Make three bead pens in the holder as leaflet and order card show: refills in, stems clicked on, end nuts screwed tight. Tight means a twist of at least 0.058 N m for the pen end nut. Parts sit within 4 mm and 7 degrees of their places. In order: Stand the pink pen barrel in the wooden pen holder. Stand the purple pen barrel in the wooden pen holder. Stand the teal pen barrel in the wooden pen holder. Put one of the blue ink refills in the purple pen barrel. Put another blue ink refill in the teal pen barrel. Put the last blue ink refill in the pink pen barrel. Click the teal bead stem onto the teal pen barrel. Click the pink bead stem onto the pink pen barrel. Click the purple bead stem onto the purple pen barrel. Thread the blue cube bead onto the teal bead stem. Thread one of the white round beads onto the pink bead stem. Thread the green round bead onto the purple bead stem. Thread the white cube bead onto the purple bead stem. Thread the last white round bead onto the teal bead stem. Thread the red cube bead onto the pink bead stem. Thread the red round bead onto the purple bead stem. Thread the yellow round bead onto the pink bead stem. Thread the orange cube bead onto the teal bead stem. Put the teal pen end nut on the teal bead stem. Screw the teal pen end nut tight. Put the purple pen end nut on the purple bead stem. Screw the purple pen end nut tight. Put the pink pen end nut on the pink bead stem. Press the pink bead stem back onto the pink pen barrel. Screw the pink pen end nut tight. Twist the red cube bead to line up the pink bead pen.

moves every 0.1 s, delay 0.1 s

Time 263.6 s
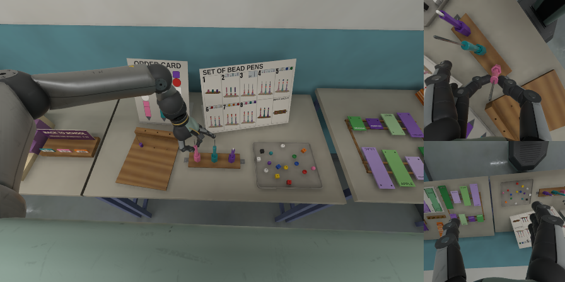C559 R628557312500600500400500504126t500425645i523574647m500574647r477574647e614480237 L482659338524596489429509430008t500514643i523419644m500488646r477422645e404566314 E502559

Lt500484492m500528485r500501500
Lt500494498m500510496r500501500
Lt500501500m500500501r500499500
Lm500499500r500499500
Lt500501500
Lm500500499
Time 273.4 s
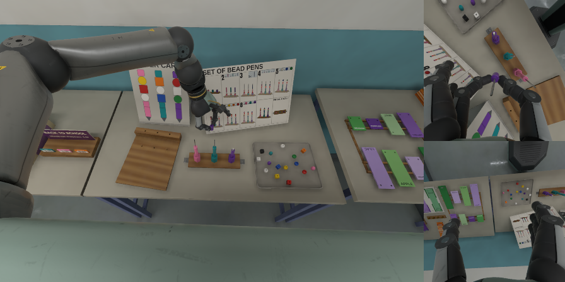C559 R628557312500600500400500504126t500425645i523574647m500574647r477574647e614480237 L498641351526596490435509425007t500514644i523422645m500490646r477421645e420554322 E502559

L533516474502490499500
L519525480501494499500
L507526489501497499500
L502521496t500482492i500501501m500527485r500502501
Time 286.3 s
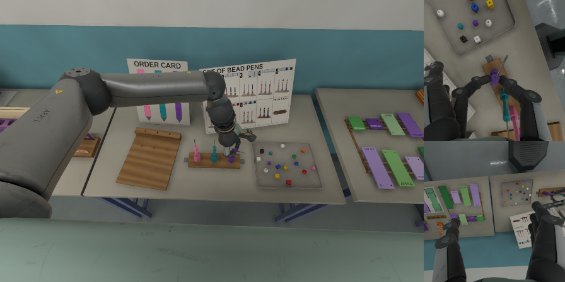C559 R628557312500600500400500504126t500425645i523574647m500574647r477574647e614480237 L522658334528596495450510414011t500516645i523409638m500487646r477409638e432570322 E502559

L497499503
L497499503
L496499502
L496499502
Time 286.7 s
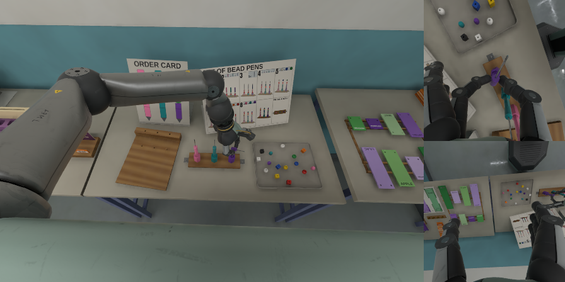C559 R628557312500600500400500504126t500425645i523574647m500574647r477574647e614480237 L521658336528596495450510414011t500516645i523409638m500487646r477409638e432570322 E502559

L496499503
L497499503
L498499500
L500499497
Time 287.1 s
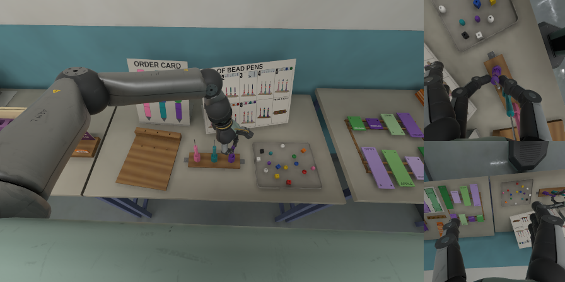C559 R628557312500600500400500504126t500425645i523574647m500574647r477574647e614480237 L520658337528596495450510414011t500516645i523409638m500487646r477409638e431570322 E502559

hold
hold
hold
L499500499497500499500
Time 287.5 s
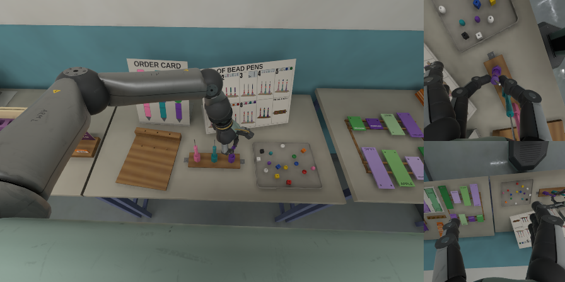C559 R628557312500600500400500504126t500425645i523574647m500574647r477574647e614480237 L520658337528596495450510414011t500516645i523409638m500487646r477409638e431570322 E502559

L500500500491500496500
L500500501488500495500
L499499501489500495500
L499500500493501497500
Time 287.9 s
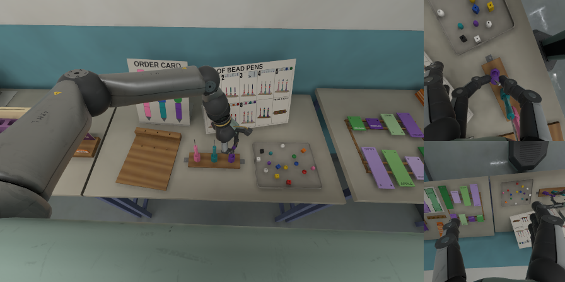C559 R628557312500600500400500504126t500425645i523574647m500574647r477574647e614480237 L520659337532593485450503413011t500516645i523409638m500487646r477409638e432571321 E502559

L499501499497500499500
L500502498
L499502498
L499502499
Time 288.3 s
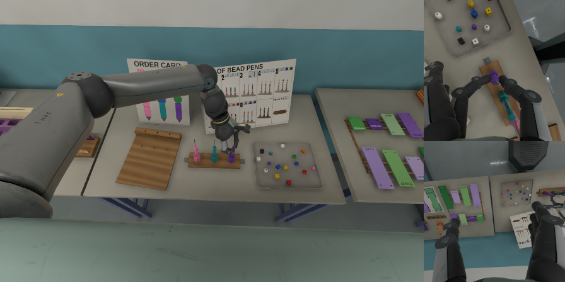C559 R628557312500600500400500504126t500425645i523574647m500574647r477574647e614480237 L520659337534591478450498413011t500516645i523409638m500487646r477409638e432572321 E502559

L499502500
L499499499
hold
hold
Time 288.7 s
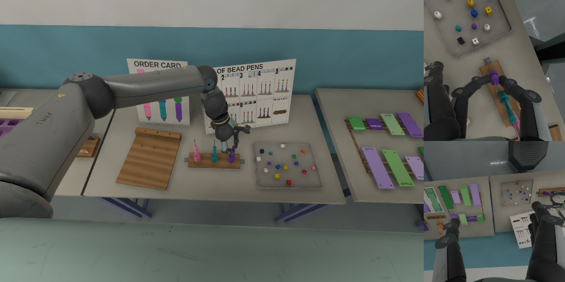C559 R628557312500600500400500504126t500425645i523574647m500574647r477574647e614480237 L520660337534591478450498413011t500516645i523409638m500487646r477409638e433573321 E502559

hold
hold
hold
Lt500496499m500507498
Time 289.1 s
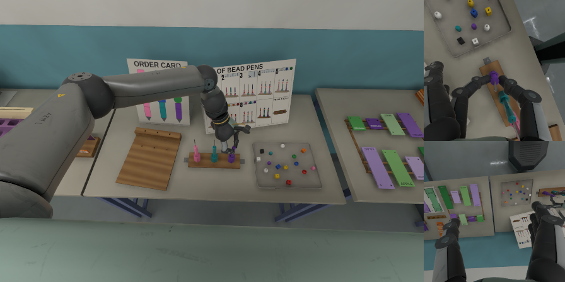C559 R628557312500600500400500504126t500425645i523574647m500574647r477574647e614480237 L520660337534591479450498413011t500516645i523409638m500487646r477409638e432573321 E502559

Lt500489496m500517493
Lt500481491i500503502m500528485r500503502
Lt500477488i500506504m500533480r500507504
Li500507504
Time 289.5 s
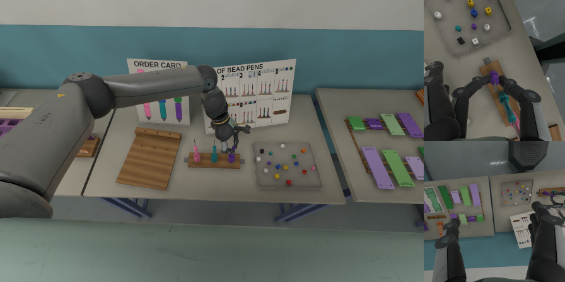C559 R628557312500600500400500504126t500425645i523574647m500574647r477574647e614480237 L520660337534591479450498413009t500515644i523409638m500489646r477409638e432573321 E502559

L499502499t500477489i500507504m500533480r500507504
L499505499t500478489i500505503r500507503
L499506499i500505502r500506503
L498508499
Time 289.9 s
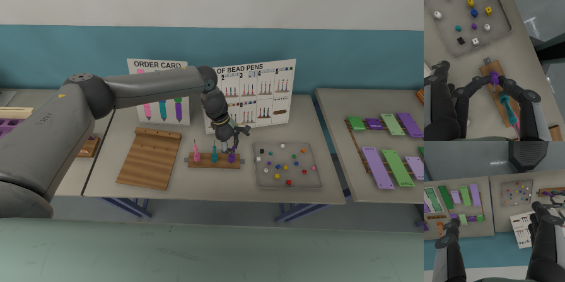C559 R628557312500600500400500504126t500425645i523574647m500574647r477574647e614480237 L521661337535591479450499413007t500514644i523417643m500489645r477418643e433573321 E502559

L498508498
L498506498i500502501r500501501
L498498499
L496493500
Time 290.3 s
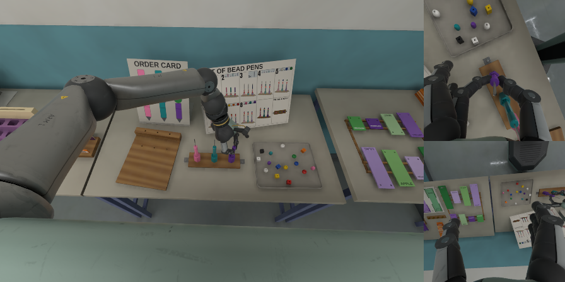C559 R628557312500600500400500504126t500425645i523574647m500574647r477574647e614481237 L521662337535591479450499413007t500514644i523421644m500489645r477421645e433574321 E502559

L497494499
hold
hold
hold
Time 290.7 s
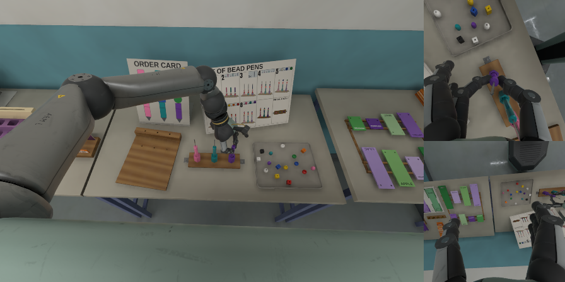C559 R628557312500600500400500504126t500425645i523574647m500574647r477574647e614480237 L520661337534591479450498413007t500514644i523422645m500489645r477422645e432573321 E502559

hold
hold
hold
hold
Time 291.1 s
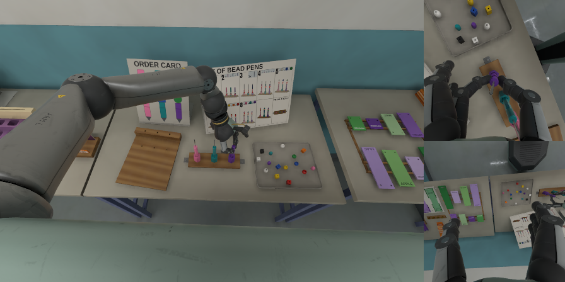C559 R628557312500600500400500504126t500425645i523574647m500574647r477574647e614480237 L520661337534591479450498413007t500514644i523422645m500489645r477422645e432573321 E502559

L500497499
L501497498
L501501498
L499506498
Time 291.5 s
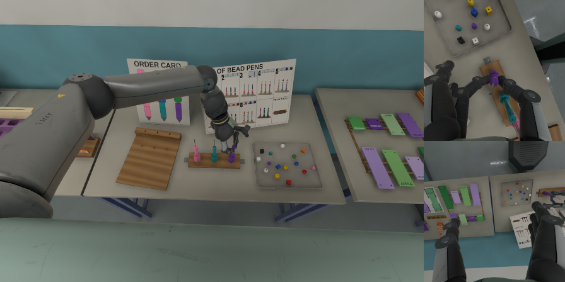C559 R628557312500600500400500504126t500425645i523574647m500574647r477574647e614480237 L520660337534591479450498413007t500514644i523422645m500489645r477422645e433573321 E502559

L499507499
L499507499
hold
hold
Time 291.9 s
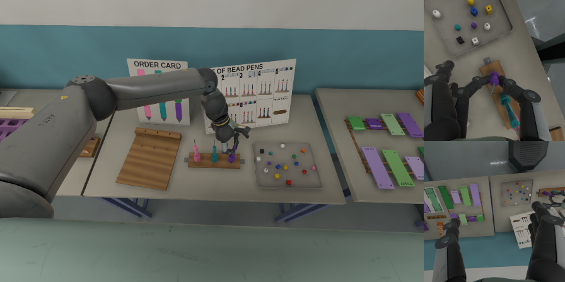C559 R628557312500600500400500504126t500425645i523574647m500574647r477574647e614480237 L521662337535591479450499413007t500513644i523422645m500489645r477422645e433574321 E502559

L496499499
L495494500
L497494500
hold
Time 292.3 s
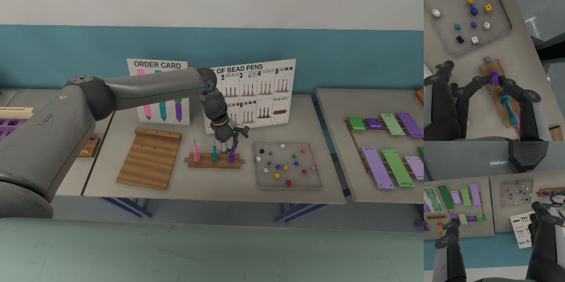C559 R628557312500600500400500504126t500425645i523574647m500574647r477574647e614481237 L520662337534591479450498413007t500514644i523422645m500489645r477422645e432574321 E502559

L499498498
Lm500534479
Lt500481491m500531482r500501500
Lt500486494m500524487
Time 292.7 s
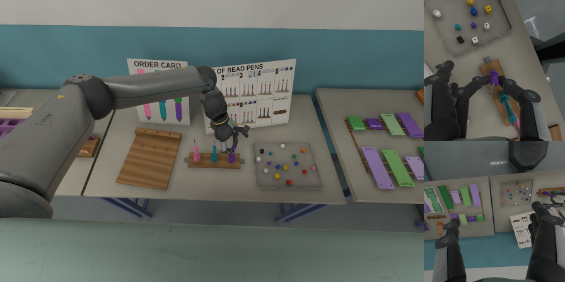C559 R628557312500600500400500504126t500425645i523574647m500574647r477574647e614480237 L520661337534591479450498413007t500514644i523422645m500489645r477422645e432574321 E502559

Lt500490496m500519491
Lt500492497m500515493
L499497499t500493498m500513495
L499487499t500494498m500510496
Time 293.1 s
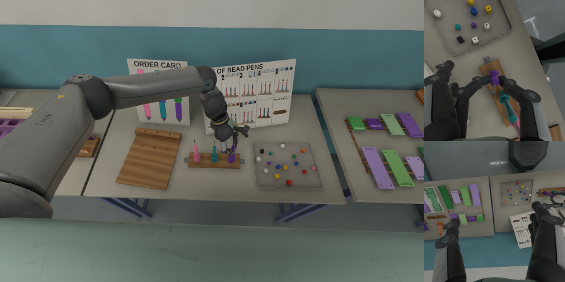C559 R628557312500600500400500504126t500425645i523574647m500574647r477574647e614480237 L520661337534591479450498413008t500515644i523422645m500489646r477423645e432574321 E502559

L497475498t500494498m500509496
L490463497500500499500t500495498m500508497r500499500
L481457495500500499500i500499500m500507497r500498499e476480501
L468456495501500498500i500498499r500497499e463475498
